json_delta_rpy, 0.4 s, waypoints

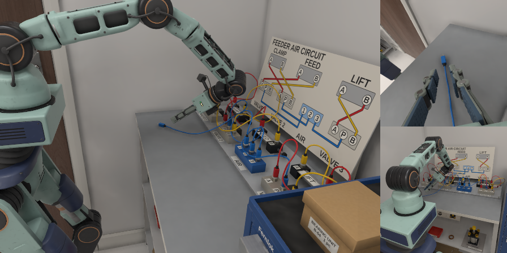R 489 208 62, -58 54 -61, 69 73 0, 26. Base. Camera 272 -794 504, 23 87 -43, 97 -25 2

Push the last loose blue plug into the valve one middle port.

{"arm": {"position": {"x": -43.6, "y": 42.5, "z": -26.2}, "rotation": {"roll": 0.1, "pitch": 0.1, "yaw": -2.7}, "grip": 0.15}, "base": {"forward": 0.0, "left": -0.2, "turn_left": 0.0}}
